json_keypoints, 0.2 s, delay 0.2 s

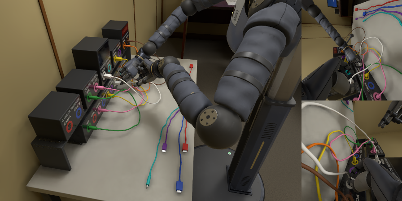R 589 -82 53, 69 12 -72, -4 99 12, 0, tips 16 39 123, 16 58 125, 7 45 62, -10 43 56, -22 42 51. L 461 92 181, 76 -1 -65, 0 100 -1, 18, tips 15 -24 124, 16 -70 126, 6 -44 74, -10 -40 66, -21 -39 59. Base. Camera 267 829 673, 15 -78 -61, -98 -18 0
{"right": {"points": [506.5, -96.0, 138.8, 589.3, -91.8, 51.5, 588.4, -72.0, 53.9], "thumb": [16.3, 38.8, 123.1], "index": [15.8, 58.0, 125.2], "middle": [6.8, 45.3, 62.1], "ring": [-10.4, 42.7, 56.0], "little": [-22.1, 41.9, 51.2]}, "left": {"points": [369.7, 92.5, 259.6, 460.6, 110.6, 181.1, 460.5, 72.9, 181.3], "thumb": [14.9, -24.1, 124.2], "index": [15.5, -69.8, 125.9], "middle": [6.4, -43.6, 74.2], "ring": [-9.7, -40.2, 65.9], "little": [-21.0, -39.1, 59.1]}, "base": [0.0, 0.0, 0.000]}

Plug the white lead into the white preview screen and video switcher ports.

{"right": {"points": [516.4, -98.5, 138.7, 600.3, -94.9, 52.4, 599.5, -75.1, 54.8], "thumb": [16.4, 51.2, 119.1], "index": [18.8, 42.4, 119.3], "middle": [6.8, 44.3, 63.2], "ring": [-10.4, 42.7, 57.0], "little": [-21.6, 41.5, 51.7]}, "left": {"points": [372.1, 93.0, 258.8, 462.6, 109.8, 179.9, 462.5, 74.9, 180.1], "thumb": [14.9, -26.1, 124.2], "index": [15.5, -65.8, 124.9], "middle": [6.3, -43.7, 74.4], "ring": [-9.8, -40.2, 66.0], "little": [-20.6, -39.1, 59.2]}, "base": [0.2, 0.0, 0.000]}
